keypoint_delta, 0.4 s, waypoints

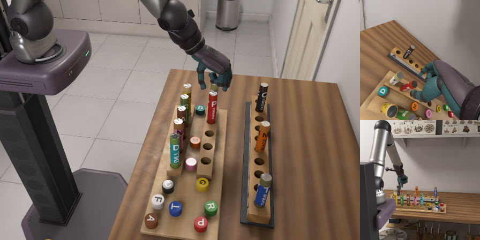R 95 517 745, 1 100 0, 99 -1 -16, 28, tips 16 17 124, 15 77 126, 6 43 74, -10 40 66, -22 39 60. Base. Camera 685, 0 65 76, 100 1 0

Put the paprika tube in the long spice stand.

R500514499502500501493501500t500505500i500494500m500500499r500500500l500500499 B500500500
